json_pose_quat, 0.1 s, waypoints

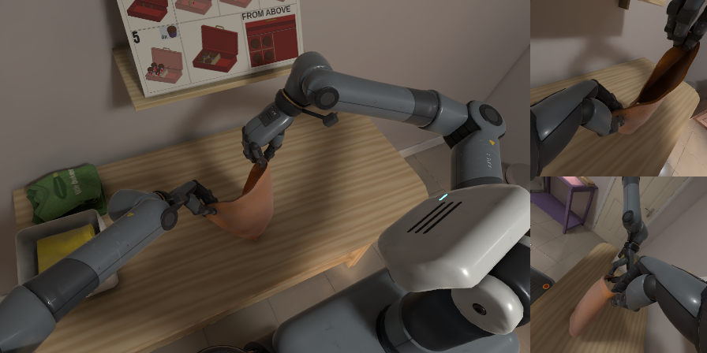R 479 -53 1129, -2 -3 -100, 1 100 -3, 0, tips 15 38 125, 24 51 125, 6 52 126, -13 47 121. L 478 73 994, -40 -58 -71, -89 43 16, 0, tips 16 -44 121, 24 -57 125, 6 -56 123, -13 -51 121. Base. Camera 66 227 1757, 48 -34 -81, -46 -88 10
{"right": {"position": [0.479, -0.053, 1.129], "rotation": [0.011, -0.005, -1.000, 0.016], "gripper": 0.000, "thumb": [0.015, 0.038, 0.125], "index": [0.024, 0.051, 0.125], "middle": [0.006, 0.052, 0.126], "ring": [-0.013, 0.047, 0.121]}, "left": {"position": [0.478, 0.073, 0.994], "rotation": [0.357, 0.517, -0.766, 0.138], "gripper": 0.000, "thumb": [0.016, -0.044, 0.121], "index": [0.024, -0.057, 0.125], "middle": [0.006, -0.056, 0.123], "ring": [-0.013, -0.051, 0.121]}, "base": [0.000, 0.000, 0.000]}

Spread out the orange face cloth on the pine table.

{"right": {"position": [0.479, -0.054, 1.124], "rotation": [0.009, -0.040, -0.999, 0.018], "thumb": [0.022, 0.079, 0.103], "index": [0.022, 0.028, 0.114], "middle": [0.006, 0.037, 0.119], "ring": [-0.013, 0.048, 0.120]}, "left": {"position": [0.477, 0.078, 0.995], "rotation": [0.342, 0.526, -0.767, 0.133], "thumb": [0.022, -0.072, 0.106], "index": [0.022, -0.035, 0.115], "middle": [0.006, -0.049, 0.120], "ring": [-0.013, -0.052, 0.121]}, "base": [0.000, 0.000, 0.001]}
